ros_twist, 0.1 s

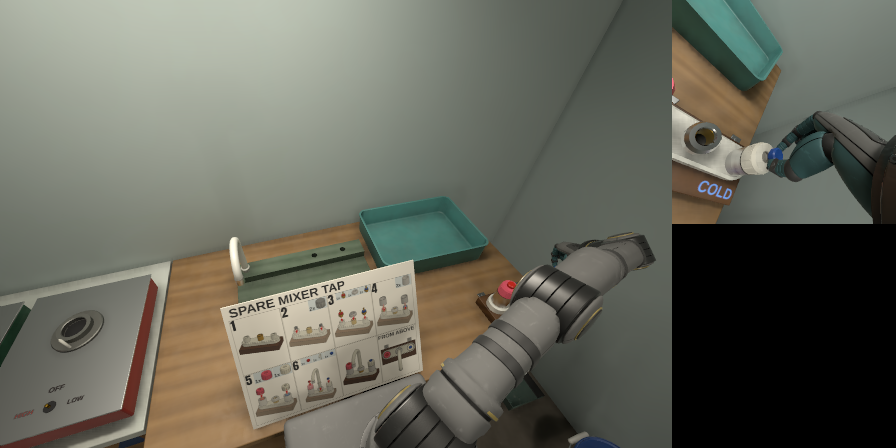R 294 -588 153, -6 -19 -98, 95 -31 0, 7, tips 13 26 104, 13 53 105, 6 38 53. Base. Camera 18 132 761, 70 -22 -68, -30 -95 0

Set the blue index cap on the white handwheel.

twist: {linear: {x: 0.000, y: 0.006, z: 0.002}, angular: {x: 0.00, y: 0.00, z: 0.00}}
gripper: {position: 0.000}
thumb: {thumb_x: 0.000, thumb_y: 0.000, thumb_z: 0.000}
index: {index_x: 0.000, index_y: 0.000, index_z: 0.000}
middle: {middle_x: 0.000, middle_y: 0.000, middle_z: 0.000}
cmd_vel: {linear: {x: 0.000, y: 0.000}, angular: {z: 0.00}}
